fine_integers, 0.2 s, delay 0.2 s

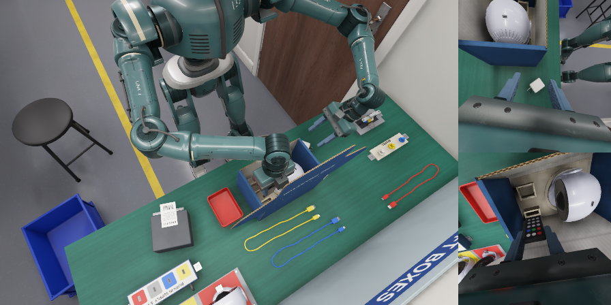R 557 -61 161, 17 1 -99, 1 100 1, 39. L 478 194 138, -11 -53 -84, -98 19 1, 56. Base. Camera 692 -306 897, -37 24 -90, 51 86 2
55744,-6115,16074,170,29721,111,3944,47795,19363,13774,16883,-20496,4792,5596,0,0,0

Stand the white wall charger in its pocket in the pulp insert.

55685,-6112,15997,200,29733,118,3347,47537,22352,10165,10018,-22673,3655,5595,-24,-18,1
